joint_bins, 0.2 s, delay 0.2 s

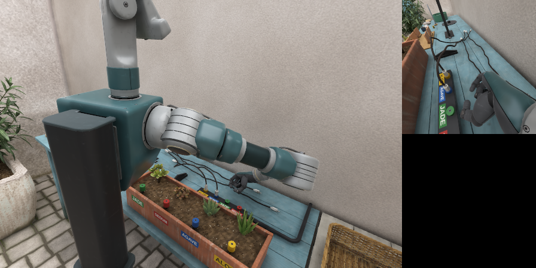R joints 46 66 -77 76 132 -58 -39, 426 -278 60, -51 43 -75, 77 61 -17, 12, tips 19 28 106, 17 68 108, 6 43 72, -10 40 62, -22 40 56. Torso joints 789. Base. Camera -374 -347 690, 88 27 -40, 32 -95 6

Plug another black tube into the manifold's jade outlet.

141 134 117 141 81 138 176 34 128 128 128 128 128 128 128 127 129 128 128 129 128 128 128 128 128 128 128
